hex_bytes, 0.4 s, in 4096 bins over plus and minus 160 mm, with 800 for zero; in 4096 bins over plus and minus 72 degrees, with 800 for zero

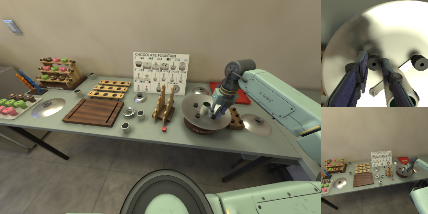R 282 424 365, 0 100 0, -100 0 9, 23. Base. Camera 549, 0 71 70, 100 0 0

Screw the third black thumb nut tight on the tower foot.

800800800800802CF8DE8800800800
